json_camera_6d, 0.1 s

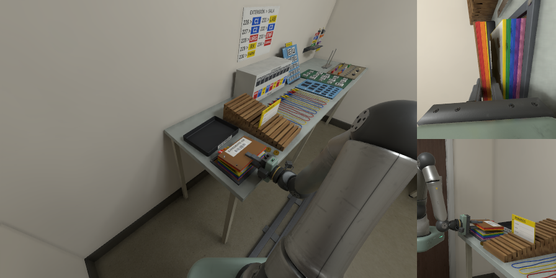R 176 80 694, -68 -42 60, 7 78 62, 17. Base. Head 0 42. Camera 588, 0 -74 -67
{"arm": {"position": [0.176, 0.080, 0.694], "rotation": [0.732, -0.462, 0.500, 0.066, 0.779, 0.623], "gripper": 0.017}, "base": [0.000, 0.000, 0.000], "head": [-0.001, 0.732]}

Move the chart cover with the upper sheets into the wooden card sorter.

{"arm": {"position": [0.176, 0.070, 0.684], "rotation": [0.729, -0.464, 0.503, 0.061, 0.776, 0.628], "gripper": 0.000}, "base": [0.000, 0.000, 0.000], "head": [-0.001, 0.732]}
